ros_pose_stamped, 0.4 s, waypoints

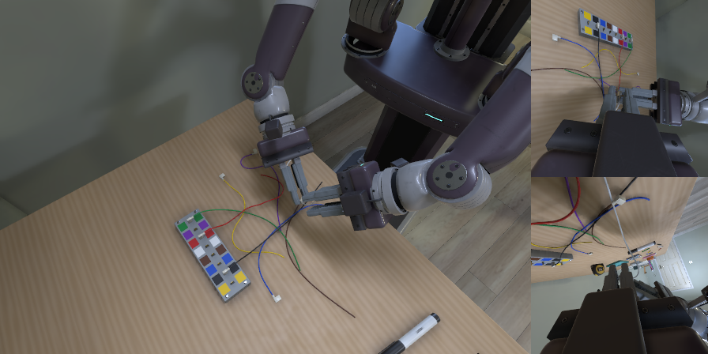R 555 -25 906, 35 73 -58, -85 51 14, 9. L 567 12 938, 33 -68 -65, -35 -73 59, 16. Camera 812 126 1423, -40 -37 -84, -67 74 -1
right_pose: {position: {x: 0.5552, y: -0.0249, z: 0.9061}, orientation: {x: -0.408, y: 0.791, z: 0.277, w: 0.363}}
right_gripper: {position: 0.0089}
left_pose: {position: {x: 0.5667, y: 0.0117, z: 0.9384}, orientation: {x: 0.903, y: -0.109, z: 0.223, w: 0.352}}
left_gripper: {position: 0.0159}

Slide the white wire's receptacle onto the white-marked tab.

right_pose: {position: {x: 0.5546, y: -0.0241, z: 0.9060}, orientation: {x: -0.410, y: 0.790, z: 0.276, w: 0.363}}
right_gripper: {position: 0.0079}
left_pose: {position: {x: 0.5665, y: 0.0122, z: 0.9393}, orientation: {x: 0.902, y: -0.108, z: 0.224, w: 0.352}}
